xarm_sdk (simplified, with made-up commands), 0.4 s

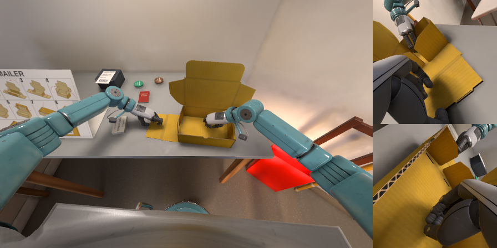R 515 -96 17, 27 -3 -96, 17 98 2, 2, tips 14 38 123, 20 53 123, 4 59 125. L 512 195 2, 0 -21 -98, 2 98 -21, 26, tips 17 -18 107, 16 -75 107, 6 -43 74. Base. Head 4 55. Camera 143 7 555, 57 4 -82, 7 -100 0
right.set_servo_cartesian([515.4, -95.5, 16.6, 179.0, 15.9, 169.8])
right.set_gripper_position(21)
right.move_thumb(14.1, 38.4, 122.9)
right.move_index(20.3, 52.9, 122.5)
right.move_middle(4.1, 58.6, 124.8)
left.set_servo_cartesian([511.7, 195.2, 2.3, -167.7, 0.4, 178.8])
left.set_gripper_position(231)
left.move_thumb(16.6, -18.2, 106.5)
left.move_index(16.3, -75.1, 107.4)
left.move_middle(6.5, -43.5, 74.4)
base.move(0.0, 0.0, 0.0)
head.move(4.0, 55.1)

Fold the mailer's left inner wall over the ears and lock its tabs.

right.set_servo_cartesian([512.9, -99.8, -2.2, 179.8, 15.0, 170.1])
right.set_gripper_position(61)
right.move_thumb(15.6, 36.1, 123.8)
right.move_index(21.4, 58.0, 124.9)
right.move_middle(4.1, 58.6, 124.7)
left.set_servo_cartesian([511.5, 186.4, 6.8, -167.1, 0.0, 178.4])
left.set_gripper_position(100)
left.move_thumb(15.6, -24.2, 104.5)
left.move_index(16.1, -74.9, 107.3)
left.move_middle(6.5, -43.5, 74.5)
